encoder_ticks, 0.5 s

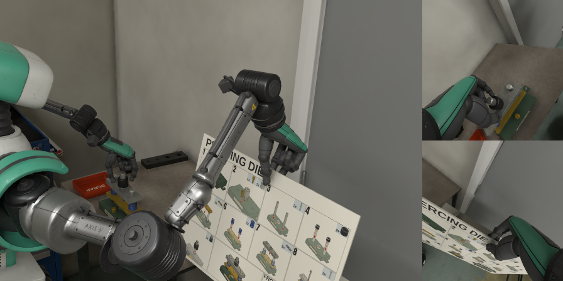R joints 111 76 -63 90 87 -105 12, 443 -439 403, -18 -1 -98, 98 2 -18, 0, tips 16 39 124, 25 50 126, 7 51 124, -10 43 56, -22 42 51. L joints 103 73 -103 137 58 -59 51, 416 164 131, -1 1 -100, -93 36 1, 24, tips 14 -20 124, 15 -74 125, 6 -43 74, -10 -41 65, -21 -39 59. Torso joints 259. Base. Camera -213 -1112 907, 55 73 -42, 81 -58 4
3315,2908,1326,3071,3041,848,2185,0,16,39,124,25,50,126,7,51,124,-10,43,56,-22,42,51,3215,2881,875,3603,2709,1380,2633,24,14,-20,124,15,-74,125,6,-43,74,-10,-41,65,-21,-39,59,259,0,0,2048

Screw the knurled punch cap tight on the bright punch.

3319,2905,1328,3070,3040,842,2186,0,25,75,104,17,29,115,5,37,116,-11,42,56,-21,41,51,3172,2636,925,3563,2656,888,3375,15,14,-25,124,15,-67,125,6,-43,74,-10,-40,66,-20,-39,59,258,0,0,2048
